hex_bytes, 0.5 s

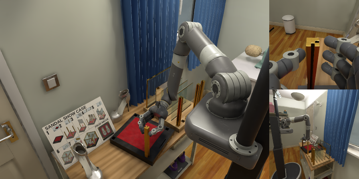R 34 851 806, -57 33 -76, -80 0 60, 33, tips 0 -29 176, 30 27 178, 0 27 178, -30 27 178. Base. Camera 1814, -2 57 82, 100 4 0

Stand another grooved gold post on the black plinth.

8677CB50274F808841C878008008008008008008008008008007F1801800800800
